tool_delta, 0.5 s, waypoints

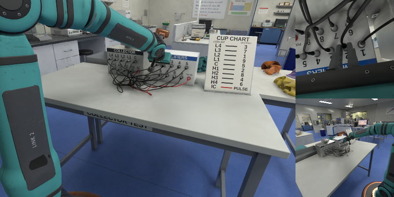R 94 250 970, 27 59 76, -94 0 34, 12. Camera 364, 1 43 90, 100 -3 0

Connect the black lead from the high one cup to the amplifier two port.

R489500515500499500488
